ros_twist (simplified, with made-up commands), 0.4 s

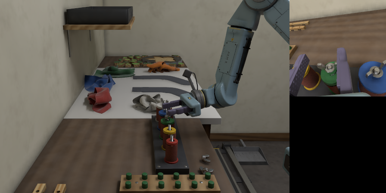R 555 -168 120, 97 20 -14, 20 -98 0, 48. Base. Camera 635 700 444, -1 -95 -32, -100 1 0

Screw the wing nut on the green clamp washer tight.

twist: {linear: {x: 0.007, y: 0.017, z: 0.025}, angular: {x: -0.29, y: 0.91, z: 0.46}}
gripper: {position: 0.048}
cmd_vel: {linear: {x: 0.000, y: 0.000}, angular: {z: 0.000}}
